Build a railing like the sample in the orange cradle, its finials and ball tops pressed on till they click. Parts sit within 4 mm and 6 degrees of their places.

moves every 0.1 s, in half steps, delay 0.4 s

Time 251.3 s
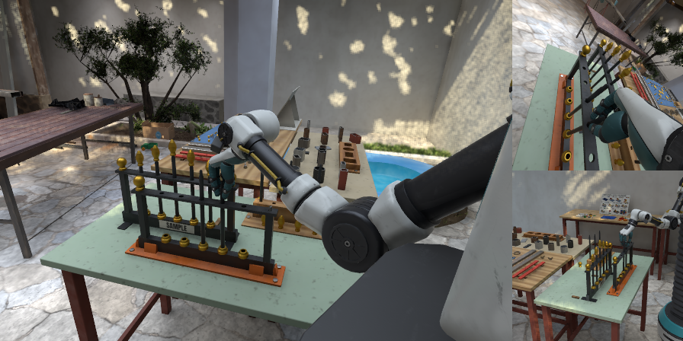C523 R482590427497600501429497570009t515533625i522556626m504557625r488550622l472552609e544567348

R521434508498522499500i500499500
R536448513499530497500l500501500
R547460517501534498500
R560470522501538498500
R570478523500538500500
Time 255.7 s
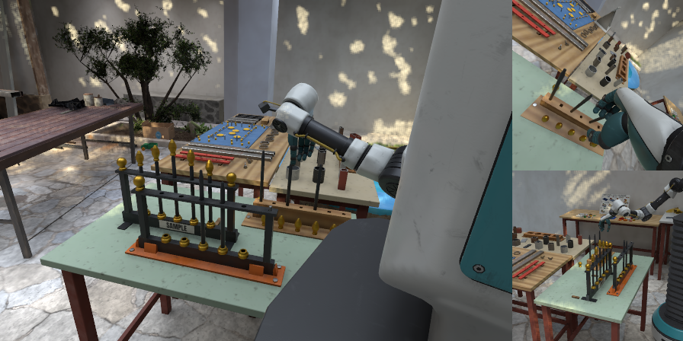C523 R535581470500600500528500596033t515523624i521570626m504571625r488571621l473573609e583560393

hold
hold
hold
R503496499
R514494507500504500500
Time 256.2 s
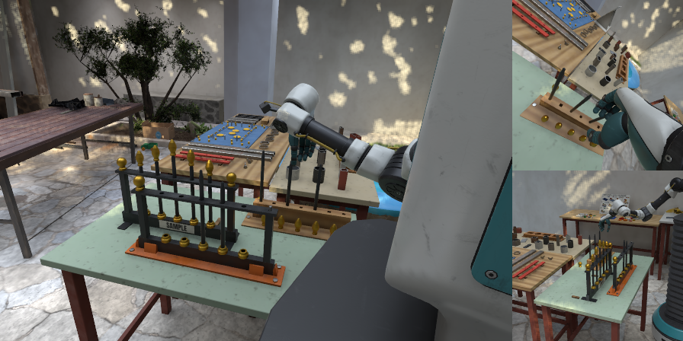C523 R535581471500600500528500596033t515523624i521570626m504571625r488571621l473573609e582560393

R532492516500510500500
R554488528500520500500
R566488535500526500500
R567490537500530500500
R564496536501532498500
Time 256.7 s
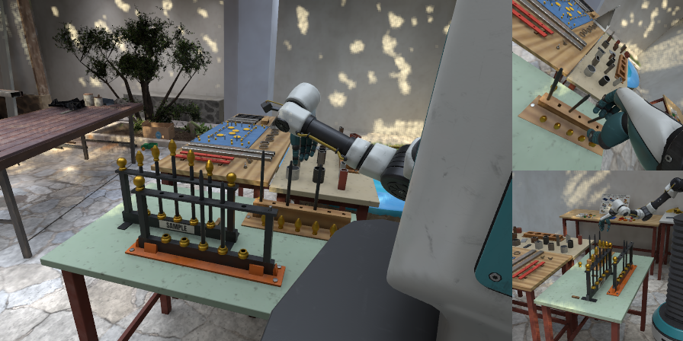C523 R537581472500600500530500595033t515523624i521570626m504571625r488571621l473573609e583559393

R556506529501530498500
R548516522503524499500
R533518514502516501500
R521516508500510500500
R510510502
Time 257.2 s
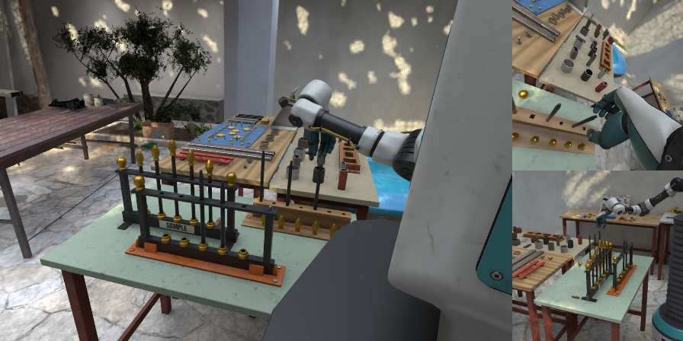C523 R553580481500600500552500586033t515523624i521570626m504571625r488571621l473573609e590552398

R503506499
hold
R499498497
hold
hold
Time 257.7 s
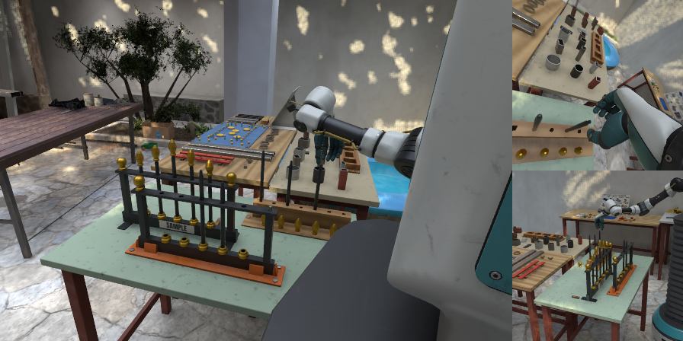C523 R559585484500600500560500580033t515523624i521570626m504571625r488571621l473573609e591551398

hold
R499508497t500505500i500494500m500496500r499495500l500495500
R498522499
R499536497i500494500m500496500l500495500
R498538499503500499500t500504500i500494500m500496500r500495500l500495500
R499534497t500504500i500494500m500496500r500495500l500495500
R499522497i500494500m500496500r500495500l500494500
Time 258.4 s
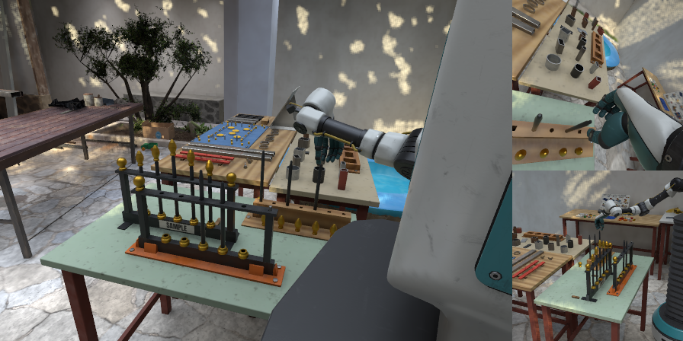C523 R559586484500600500560500580028t515525624i521568626m504569625r488569621l473571609e591552398

R499510496t500504500i500494499m500495500r500495500l500494500
Rt500504500i500494499m500496500r500495500l500494500
Rt500504500i500494500m500495500r500495500l500494500
R501496498t499502500i500501500m500495500r500495500l500494500
Rt500499500i500501500m500495500r500495500l500495500
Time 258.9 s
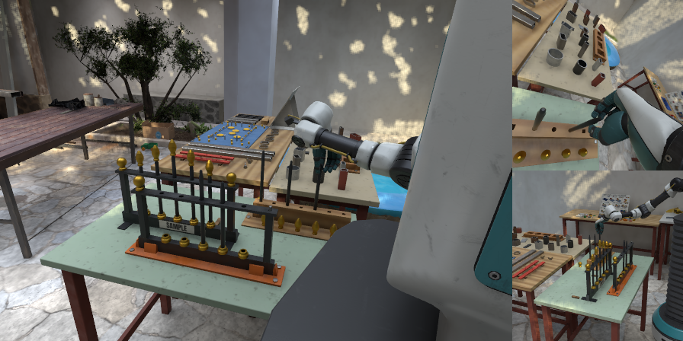C523 R559595484500600501560499580015t515531624i521559626m504563625r487561621l472562609e588556396

Rt500499500m500495500r500495500
Rm500495500
Rt500503499i500498499m501500500
Rt501509498i500495498m500500499
Rt500506500i500494500m500498500
